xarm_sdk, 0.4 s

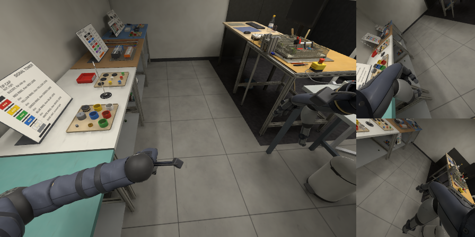R 406 -365 338, 0 0 -100, 100 0 0, 96, tips 15 -12 123, 21 106 124, 4 106 125, -13 107 122, -28 104 102. L 445 54 104, 0 0 -100, -100 1 0, 7, tips 15 -31 124, 16 -62 125, 7 -44 75, -10 -40 66, -22 -39 59. Base. Head -6 43. Camera 130 -9 655, 73 -7 -68, -10 -99 0
right.set_servo_cartesian([406.3, -364.8, 337.5, 179.8, 0.0, 90.0])
right.set_gripper_position(850)
right.move_thumb(14.9, -12.0, 123.1)
right.move_index(21.1, 105.6, 124.2)
right.move_middle(3.9, 106.2, 125.3)
right.move_ring(-12.5, 106.7, 121.6)
right.move_little(-28.2, 104.4, 102.2)
left.set_servo_cartesian([444.7, 53.6, 103.5, -179.8, -0.2, -90.8])
left.set_gripper_position(58)
left.move_thumb(15.3, -31.3, 124.1)
left.move_index(15.6, -62.1, 125.4)
left.move_middle(6.5, -43.5, 74.7)
left.move_ring(-10.1, -40.4, 66.0)
left.move_little(-21.7, -39.0, 59.5)
base.move(0.0, 0.0, 0.0)
head.move(-5.8, 42.9)

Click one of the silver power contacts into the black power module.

right.set_servo_cartesian([408.1, -364.8, 336.9, 179.9, 0.0, 90.0])
left.set_servo_cartesian([446.2, 53.6, 102.8, -179.9, -0.2, -90.8])
left.set_gripper_position(57)
left.move_thumb(15.4, -31.1, 124.1)
left.move_index(15.4, -61.9, 125.5)
left.move_middle(6.5, -43.4, 74.7)
left.move_ring(-10.2, -40.5, 65.7)
left.move_little(-21.5, -39.0, 59.5)
base.move(-64.9, 0.0, 0.0)
